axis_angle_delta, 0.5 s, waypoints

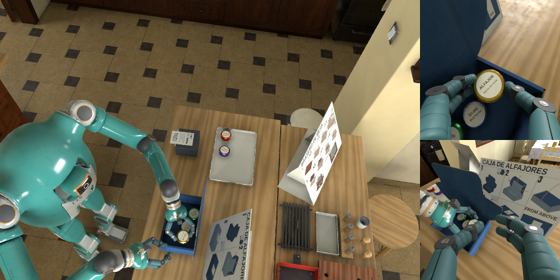R 567 -92 1047, 58 58 -57, 71 -71 0, 20, tips 0 -19 145, 12 18 146, -12 18 146. L 575 32 880, 44 -44 -78, -75 -66 -6, 49, tips 0 33 146, 12 -31 146, -12 -34 147. Base. Camera 793 -366 2356, -17 51 -84, 92 39 5

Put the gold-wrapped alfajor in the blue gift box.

right position: 0.0 0.0 0.0; gripper: 2.0; thumb: 0.0 0.0 0.0; index: 0.0 0.0 0.0; middle: 0.0 0.0 0.0
left position: 0.5 0.5 -4.8; gripper: 3.4; thumb: 0.0 -0.6 -0.1; index: 0.0 0.4 0.0; middle: 0.0 0.6 -0.1
base: 0.0 0.0 0.0
